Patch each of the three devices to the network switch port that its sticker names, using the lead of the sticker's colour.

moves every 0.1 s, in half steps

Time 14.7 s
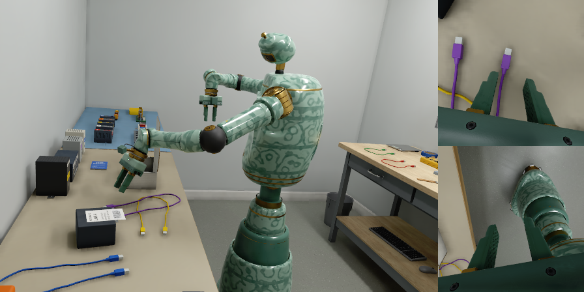C515 R500596716504599489589501546035e539547780 L420641570462588472441500580036e500576548

R488556583523476520500
R488556583521476521500
R490556582521474521500
R490554582523474520500
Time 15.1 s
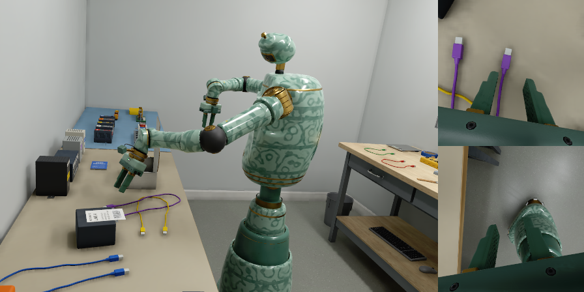C515 R498607731493600503580504559035e550549785 L419641570462588472441500580036e500576548

R488554583523476520500
R487554581521476521500
R488554580521476521500
R487550576521476521500
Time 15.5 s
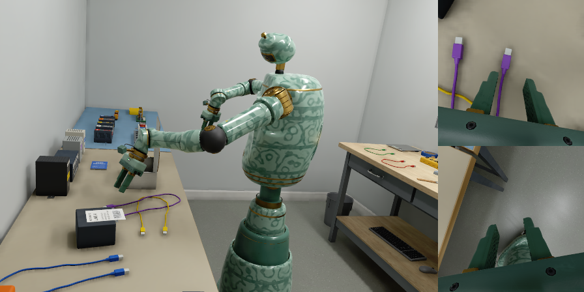C515 R495620750476595517566503575035e561551788 L420641570462588472441500580036e500576548

R488544567519478518500
R491534550515484514500
R494522532509490510500
R498510515
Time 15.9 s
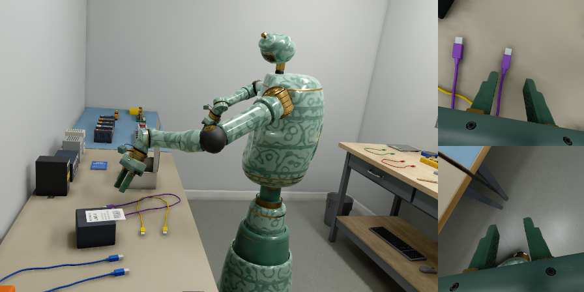C515 R494628762464590524556500583035e568553789 L420641570462588472441500580036e500576548

hold
hold
hold
L518498478500496500500
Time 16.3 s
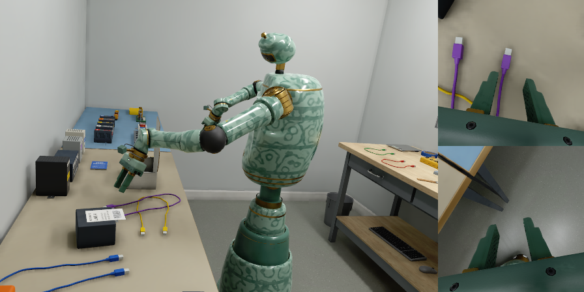C515 R494628762463590524555500583035e569553789 L420641570462588472440500580036e500576548

L538498455500490500500
L552498435501488501500
L558496430501486501500e546476443
L552496435500488500500
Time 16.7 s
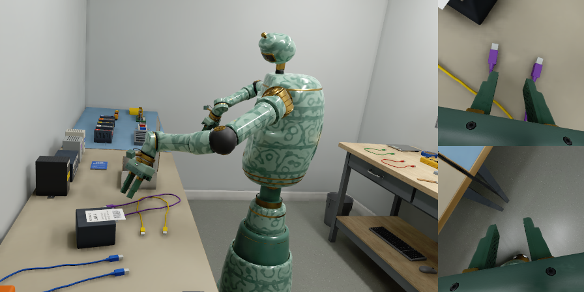C515 R494628762463590524555500583035e568553789 L430640556464588469433499575036e508573538

L540498451501490499500
L523500474
L508500491499498499500
hold
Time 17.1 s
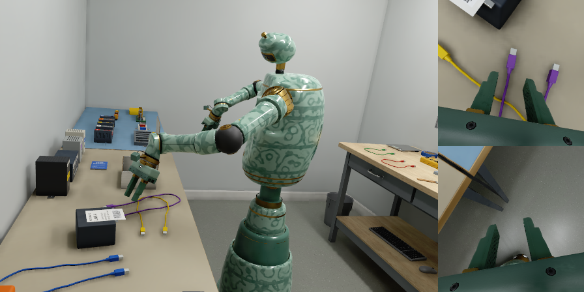C515 R494628762463590524555500583035e568553789 L434640551465588468431499572036e512571533

L500498500
L499502499
L488524489501500499500
L479548479504500496500
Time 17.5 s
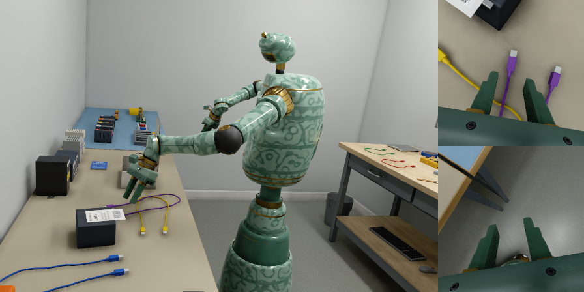C515 R494628762463590524555500583035e568553789 L433642550466588467431500572036e512571534

L473560476
L474556477503500497500
L481546482
L487534488
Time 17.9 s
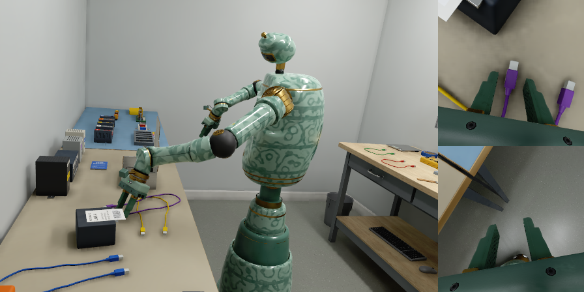C515 R494628762463590524555500583035e568553789 L428654546469590470431500572036e508577540

L495518494
L499506499
hold
hold
L500498500500500500464
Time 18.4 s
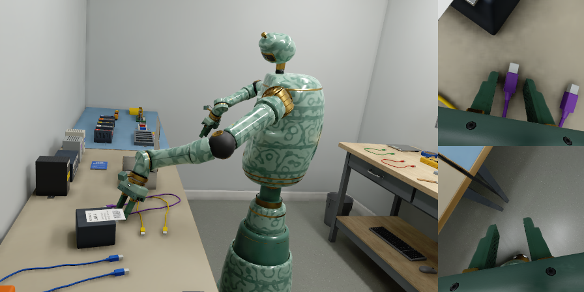C515 R494628762463590524555500583035e568553789 L427656545468590470431500572036e508578541

hold
hold
hold
L503486500
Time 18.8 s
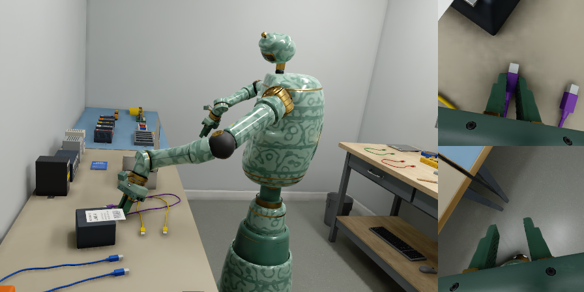C515 R494628762463590524555500583035e568553789 L427656545468590469431500572014e508578541

L505462503
L509438508
L515418511
L529420520500504500500
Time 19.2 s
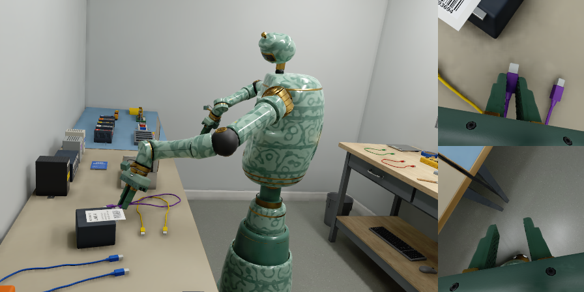C515 R494628762463590524555500583035e568553789 L429645547468590469431500572014e510573536

L546434531499508501500
L563454541497510503500
L574470547497512503500
L571482547499512501500
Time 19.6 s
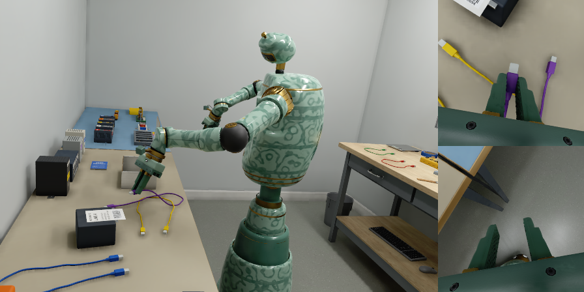C515 R494628762463590524555500583035e568553789 L440634554463588470436499577014e517567529

L559490539497510500500
L538494525500506500500
L518498511
L505500503
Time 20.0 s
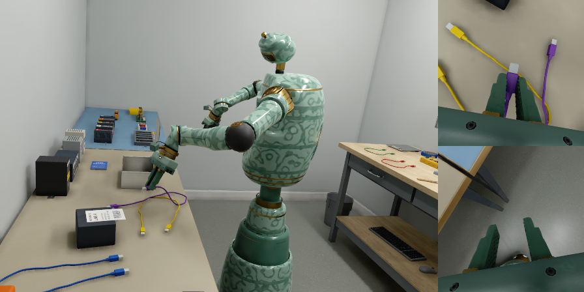C515 R494628762463590524555500583035e568553789 L449632560461588472440499580014e520566526

hold
hold
hold
B502505496
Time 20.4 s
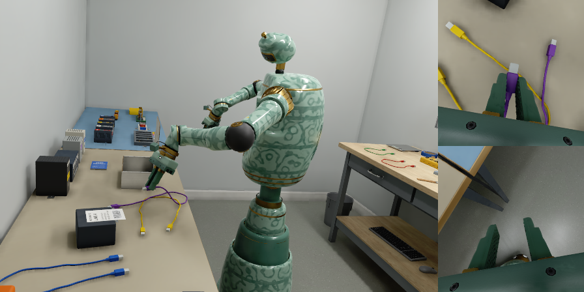C515 R494628762463590524555500583035e568553789 L449632560462588472440499580014e520566526

B505514489
B509525480
B512535472
B516544464
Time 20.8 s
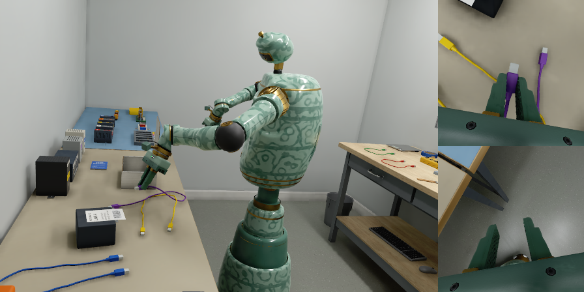C515 R495628759464590525559500581035e571553781 L442632559461588473443499582014e510566521

B519552458
B522558453
B524562449
B525564447
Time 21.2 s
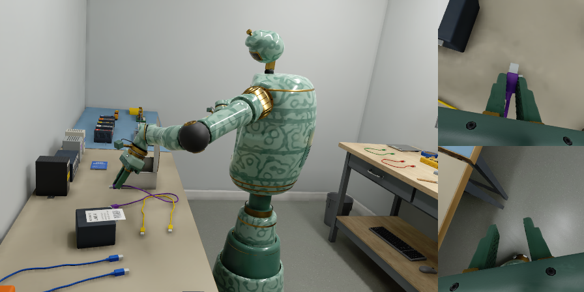C515 R498628747468590530570500572035e576553759 L416632556457588480456499590014e480566510

L500500500 B525565447
B524563449
B523560451
B521554456
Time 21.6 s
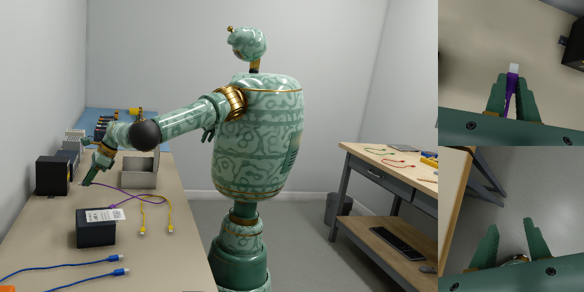C515 R498628735473590534579500562035e578553734 L392632556455588485468499595014e446566502

B518548461
B514539468
B510529476
L504496502499502501500 B507519485
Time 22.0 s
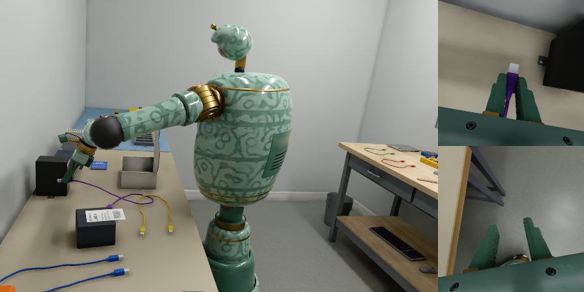C515 R497628726477590537585500553035e577553718 L373632559454588490478499598014e424566500

Le497494500
hold
hold
hold
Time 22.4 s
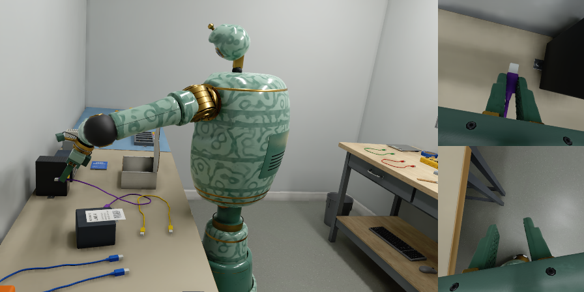C515 R498628724477590537586500552035e576553716 L371632560453588491481500598014e420565499

hold
hold
hold
hold
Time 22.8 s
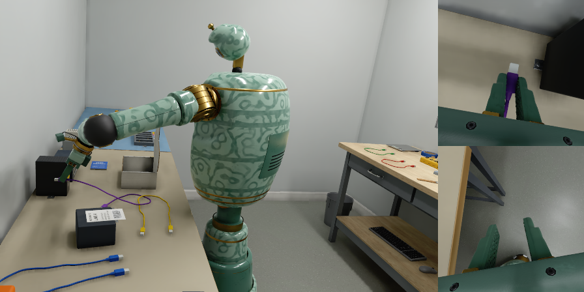C515 R497628724477590537586500552035e576553716 L370632560453588491481500598014e421565499

hold
hold
hold
hold
